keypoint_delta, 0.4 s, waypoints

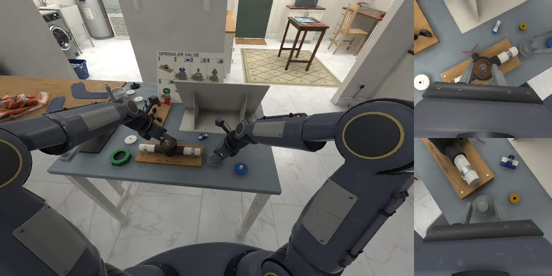R 37 542 438, -44 85 31, 58 0 82, 50. L -172 474 474, 33 85 41, 78 0 -63, 41. Base. Head -6 46. Camera 605, 0 72 70, 100 0 0

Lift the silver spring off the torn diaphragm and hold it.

R500465499500499499500499499 L500530500501500499501500500 B500500500
